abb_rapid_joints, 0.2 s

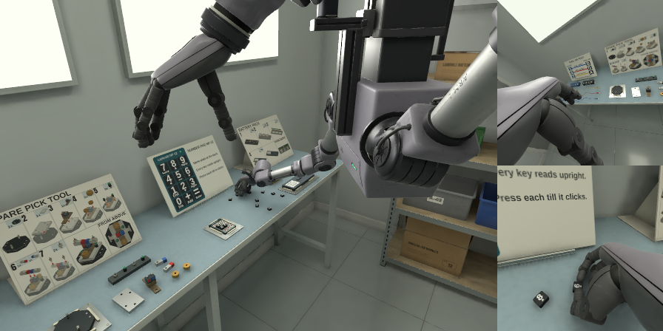R joints -4 40 65 18 -29 85, 438 -652 2, 45 22 -86, 32 -95 -8, 4, tips 16 32 108, 22 58 109, 5 43 72, -11 40 64, -27 38 58. L joints 12 142 108 -46 52 -166, 411 317 631, 0 0 -100, -100 0 0, 96, tips 15 12 123, 26 -105 124, 5 -106 125, -16 -106 122, -40 -102 103. Torso joints 609. Base. Camera 306 742 759, 5 -92 -39, -100 -4 -3
T_ROB_R: MoveAbsJ [-3.9,39.6,64.9,17.6,-28.7,84.5], vmax, fine, tool0;
T_ROB_R: g_MoveTo 4.0;
T_ROB_R: Set_thumb [15.7,31.8,108.3];
T_ROB_R: Set_index [21.9,58.2,109.2];
T_ROB_R: Set_middle [5.0,43.3,71.7];
T_ROB_R: Set_ring [-11.4,40.4,63.9];
T_ROB_R: Set_little [-27.1,37.6,57.8];
T_ROB_L: MoveAbsJ [12.4,142.1,108.3,-45.5,51.6,-165.7], vmax, fine, tool0;
T_ROB_L: g_MoveTo 96.0;
T_ROB_L: Set_thumb [15.0,12.0,123.1];
T_ROB_L: Set_index [25.9,-105.4,124.4];
T_ROB_L: Set_middle [5.0,-106.2,125.3];
T_ROB_L: Set_ring [-16.1,-106.4,121.7];
T_ROB_L: Set_little [-39.7,-102.0,103.2];
Set_torso [609.1];
Set_base [0.0,0.0,0.0];

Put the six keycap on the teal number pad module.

T_ROB_R: MoveAbsJ [-4.1,39.6,65.0,17.6,-28.4,84.9], vmax, fine, tool0;
T_ROB_R: g_MoveTo 0.0;
T_ROB_R: Set_thumb [15.7,36.8,106.3];
T_ROB_R: Set_index [20.9,53.2,107.2];
T_ROB_R: Set_middle [5.0,43.3,68.7];
T_ROB_R: Set_ring [-11.4,40.4,60.9];
T_ROB_R: Set_little [-27.0,37.6,56.7];
T_ROB_L: MoveAbsJ [12.4,142.0,108.3,-45.5,51.6,-165.7], vmax, fine, tool0;
Set_base [0.1,0.0,0.0];
